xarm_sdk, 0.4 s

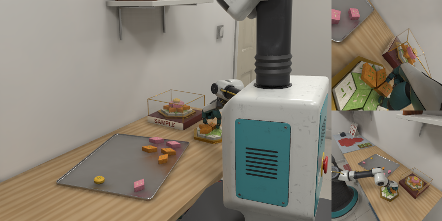R 410 -769 38, -2 -24 -97, 100 -10 1, 23, tips 14 21 124, 15 73 125, 7 44 67, -10 42 59, -22 41 54. Base. Camera -116 653 610, 45 -84 -32, -88 -47 -2
arm.set_servo_cartesian([410.2, -769.1, 38.2, 179.6, 14.0, 84.3])
arm.set_gripper_position(200)
arm.move_thumb(14.2, 21.4, 124.4)
arm.move_index(15.0, 73.4, 125.4)
arm.move_middle(6.8, 44.5, 66.7)
arm.move_ring(-10.3, 41.7, 59.4)
arm.move_little(-21.7, 41.1, 53.8)
base.move(0.0, 0.0, 0.0)

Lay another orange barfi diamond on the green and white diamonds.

arm.set_servo_cartesian([410.7, -769.4, 53.8, 179.6, 14.0, 84.3])
arm.set_gripper_position(205)
arm.move_thumb(15.2, 20.1, 124.4)
arm.move_index(15.1, 73.1, 125.4)
arm.move_middle(5.8, 43.9, 72.8)
arm.move_ring(-10.3, 41.6, 62.9)
arm.move_little(-22.0, 41.1, 57.2)
base.move(0.0, 0.1, 0.0)
